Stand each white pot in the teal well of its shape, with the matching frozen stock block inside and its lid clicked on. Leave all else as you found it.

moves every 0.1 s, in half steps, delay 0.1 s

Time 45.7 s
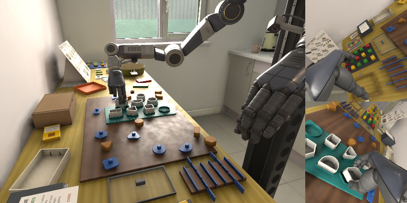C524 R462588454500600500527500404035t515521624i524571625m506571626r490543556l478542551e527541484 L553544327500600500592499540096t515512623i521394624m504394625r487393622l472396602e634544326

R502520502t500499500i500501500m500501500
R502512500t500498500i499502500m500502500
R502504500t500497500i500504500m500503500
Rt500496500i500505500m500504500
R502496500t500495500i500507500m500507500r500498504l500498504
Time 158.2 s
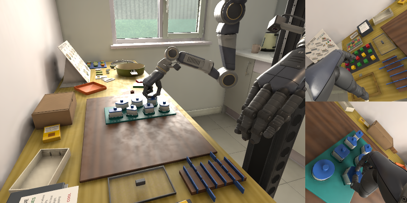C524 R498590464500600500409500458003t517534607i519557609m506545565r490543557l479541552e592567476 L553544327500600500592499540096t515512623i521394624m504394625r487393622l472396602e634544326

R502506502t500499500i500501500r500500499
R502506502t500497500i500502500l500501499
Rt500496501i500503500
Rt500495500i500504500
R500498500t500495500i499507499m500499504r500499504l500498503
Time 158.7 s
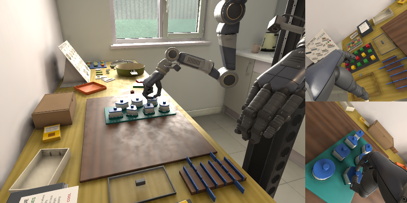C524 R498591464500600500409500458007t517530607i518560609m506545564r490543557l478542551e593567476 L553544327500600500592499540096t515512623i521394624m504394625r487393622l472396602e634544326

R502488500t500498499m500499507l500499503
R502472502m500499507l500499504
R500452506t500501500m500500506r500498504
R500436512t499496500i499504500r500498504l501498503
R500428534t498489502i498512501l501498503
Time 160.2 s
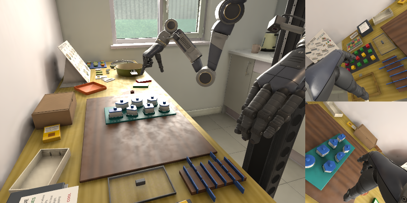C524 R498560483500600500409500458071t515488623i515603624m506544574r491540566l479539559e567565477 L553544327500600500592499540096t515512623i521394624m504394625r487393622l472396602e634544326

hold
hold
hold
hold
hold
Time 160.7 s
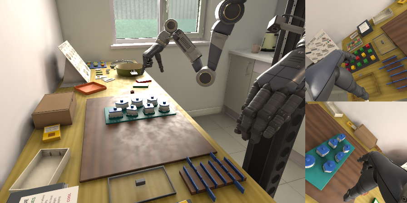C524 R498560483500600500409500458071t515488623i515603624m506544574r491540566l479539559e567565477 L553544327500600500592499540096t515512623i521394624m504394625r487393622l472396602e634544326

hold
hold
hold
hold
hold
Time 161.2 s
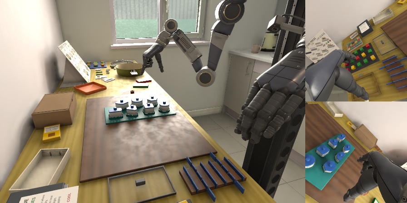C524 R498560483500600500409500458071t515488623i515603624m506544574r491540566l479539559e567565477 L553544327500600500592499540096t515512623i521394624m504394625r487393622l472396602e634544326

done
